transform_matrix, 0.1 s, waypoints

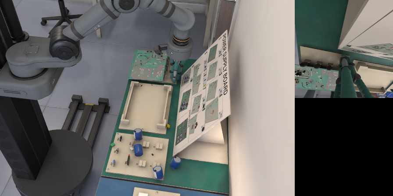R 618 156 819, -6 0 -100, 84 -55 -5, 12. Base. Camera 655 -861 1775, -10 67 -73, 99 15 0
matrix: 0.545 0.837 -0.056 0.618 0.838 -0.546 -0.003 0.156 -0.033 -0.045 -0.998 0.819; gripper: 0.012
base: 0.000 0.000 0.000

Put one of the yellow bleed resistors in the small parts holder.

matrix: 0.537 0.842 -0.047 0.618 0.843 -0.538 0.006 0.156 -0.021 -0.043 -0.999 0.824
